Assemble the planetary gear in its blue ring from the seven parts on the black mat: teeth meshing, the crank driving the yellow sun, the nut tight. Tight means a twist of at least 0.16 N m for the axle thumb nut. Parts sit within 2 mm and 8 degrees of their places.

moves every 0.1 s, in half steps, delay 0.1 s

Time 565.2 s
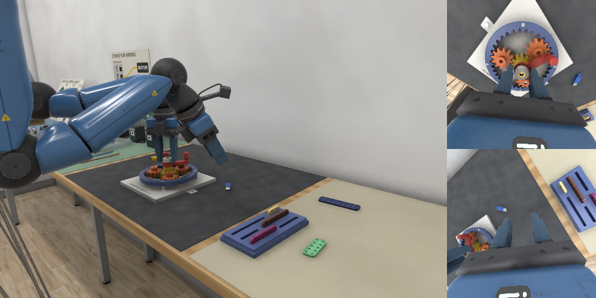C515 R497559442541586531538515409042e413537379 L456573487500600501600500492035e380522464

L498500501500400500500
L498500501500400500500
L500500500500402500500
L500500500500402500500
L499498498500400500500
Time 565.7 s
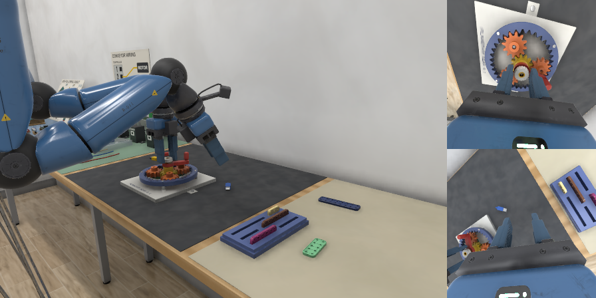C515 R497559442541586531538515409042e413537379 L456573488500600500565500576035e380522464

L499498498500400500500
L500500500500400500500
L500500500500402500500
L500500500500408500500
L500498500500442500500
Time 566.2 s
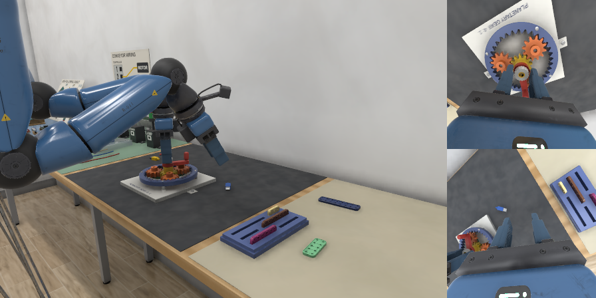C515 R497559442541586531538515409042e413537379 L456573487499600500476500597035e380522464

L500498500500480500500
hold
L500500500500500500483
hold
hold
hold
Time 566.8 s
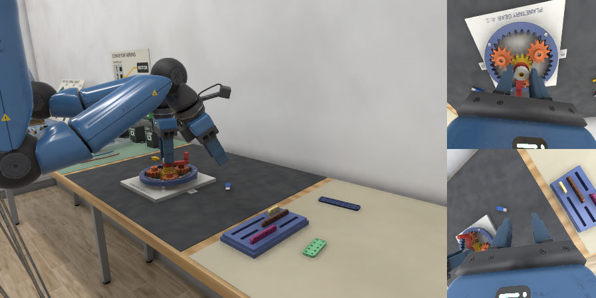C515 R497559442541586531538515409042e413537379 L456573487499600500460500592029e381522464

hold
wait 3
L500500500500544500500
L500500500500586500500
L500500500500600500500
L500500500500600500500
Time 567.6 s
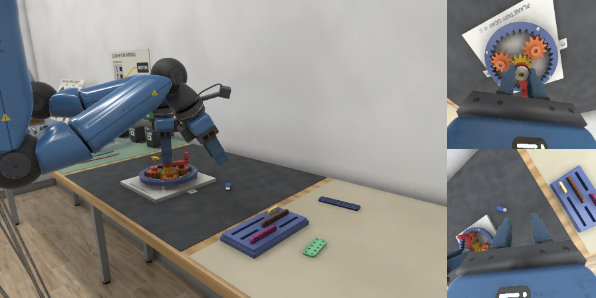C515 R497559442541586531538515409042e413537379 L456573488499600500491500600028e381522464

L500500500500600500500
L499500498500600500500
L499500498500602500500
L499500498498598501500
L499500498498578501500
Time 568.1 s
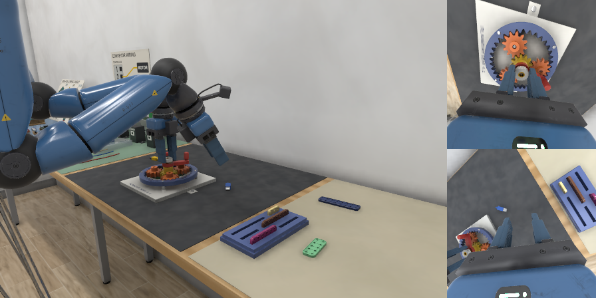C515 R497559442541586531538515409042e413537379 L456573488500600501576500565028e380522464

L499500498500560500500
L499500498500552500500
L499500498500550500500
L499500498501550502500
L499500498501548502500
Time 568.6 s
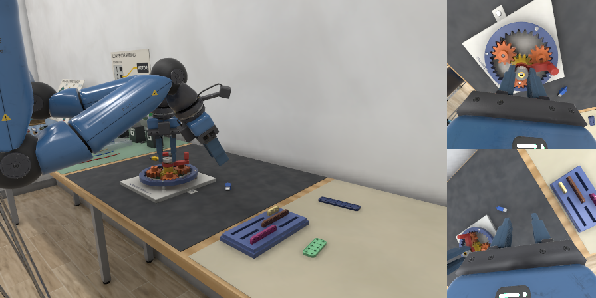C515 R497559442541586531538515409042e413537379 L456573488500600500599500510028e380522464

L499500498498536501500
L500500500500494500500
hold
hold
hold
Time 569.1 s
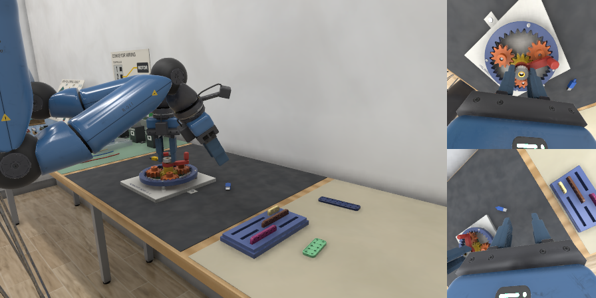C515 R497559442541586531538515409042e413537379 L456573487500600501600500495028e380522464

hold
L500500500500518500500
L500500500500536500500
L500500500500534500500
L500498500500522500500
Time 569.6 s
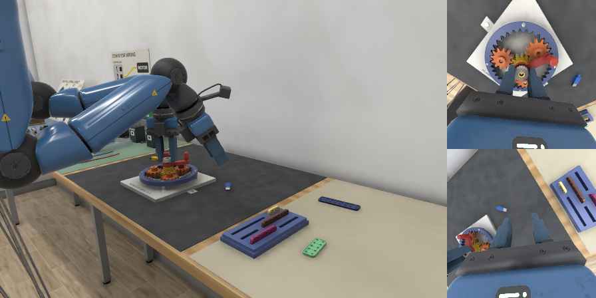C515 R497559442541586531538515409042e413537379 L456573488500600501598500480029e380522464

L500498500500514500500
L500498500500510500511
hold
hold
hold
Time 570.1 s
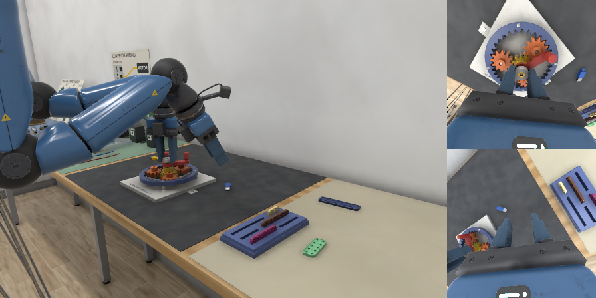C515 R497559442541586531538515409042e413537379 L456573488500600501596500472033e380522464

hold
hold
L500498500
L500488500
L499472498
L495450498501500497500
